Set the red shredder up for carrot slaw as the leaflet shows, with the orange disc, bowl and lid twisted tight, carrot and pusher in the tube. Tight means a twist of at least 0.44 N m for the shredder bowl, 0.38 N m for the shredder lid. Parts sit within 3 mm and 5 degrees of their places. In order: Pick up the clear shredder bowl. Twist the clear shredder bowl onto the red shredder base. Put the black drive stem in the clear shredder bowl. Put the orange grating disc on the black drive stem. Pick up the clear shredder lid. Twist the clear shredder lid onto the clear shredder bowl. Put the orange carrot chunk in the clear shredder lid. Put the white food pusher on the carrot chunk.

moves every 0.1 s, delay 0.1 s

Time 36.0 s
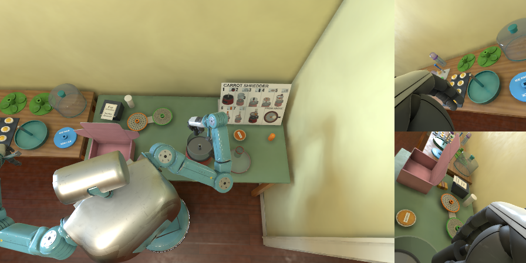C568 R501789373500600500412500548024t515527624i521565625m505567625e528776304 L290768330500600500569500427066t515494624i521413625m504413625e305757250

R509518489
R505516495
R502508498
hold
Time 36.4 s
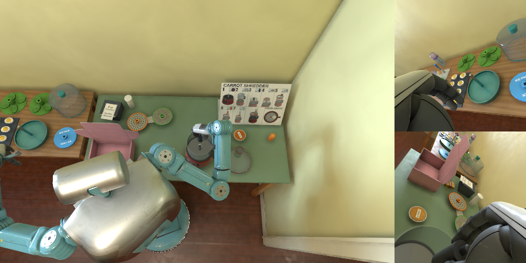C568 R505795368500600499411500546024t515527624i521565625m505567625e523778297 L290768330500600500569500427066t515494624i521413625m504413625e305757251

hold
R500500500
R500501500
R499506497501499500500
R498511495
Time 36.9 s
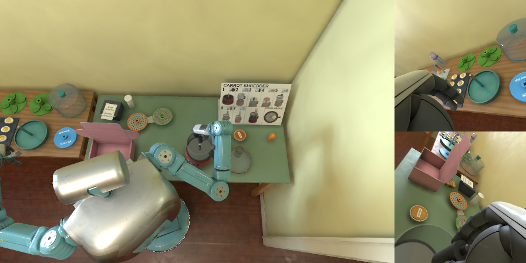C568 R505796367500600499411501546024t515527624i521565625m505567625e523778297 L290768330500600500569500427066t515494624i521413625m504413625e305757251

R498515496501500500500
R499516498
R500516499
R500514500
